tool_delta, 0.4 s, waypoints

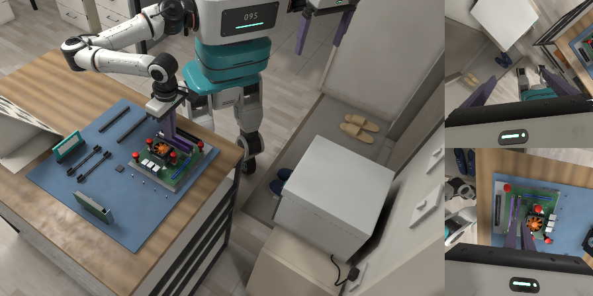R -121 801 687, 0 100 -1, -53 -1 -85, 10. L 327 576 872, 0 100 0, -93 0 -38, 128. Base. Camera 903, 5 78 62, 100 -6 0

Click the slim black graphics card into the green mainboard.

R490662486500500500520 L500500500 B500500500
